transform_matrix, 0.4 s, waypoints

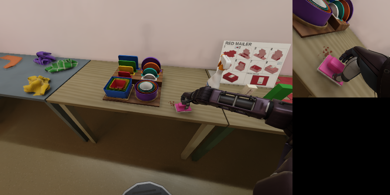R 526 -281 40, 5 0 -100, 100 -4 5, 46, tips 13 10 104, 18 68 106, 4 69 106, -11 69 102, -23 71 92. Base. Head -6 45. Camera 132 -12 519, 70 -7 -71, -11 -99 0
matrix: 0.043 0.998 0.051 0.526 0.999 -0.043 -0.003 -0.281 -0.001 0.051 -0.999 0.040; gripper: 0.046; thumb: 0.013 0.010 0.104; index: 0.018 0.068 0.106; middle: 0.004 0.069 0.106; ring: -0.011 0.069 0.102; little: -0.023 0.071 0.092
base: 0.000 0.000 0.000
head: -0.107 0.785

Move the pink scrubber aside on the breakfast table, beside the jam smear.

matrix: 0.045 0.998 0.051 0.526 0.999 -0.045 -0.003 -0.280 -0.001 0.052 -0.999 0.029; gripper: 0.044; thumb: 0.013 0.012 0.104; index: 0.018 0.066 0.106; middle: 0.004 0.066 0.106; ring: -0.011 0.066 0.102; little: -0.023 0.069 0.092
